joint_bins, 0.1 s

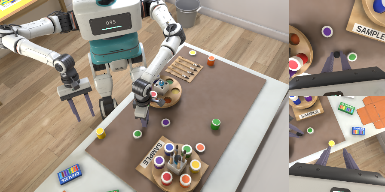R joints 121 42 -115 101 -83 69 -134, 547 -199 914, 33 5 -94, 17 -99 0, 52. L joints 97 7 -109 57 -74 79 -69, 573 59 795, 0 0 -100, 90 -44 0, 25. Torso joints 246. Base. Camera 1188 -25 1790, -61 9 -79, 22 97 -6

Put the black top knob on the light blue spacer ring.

128 128 128 128 128 128 128 105 130 129 129 129 129 130 130 1 128 128 128 128
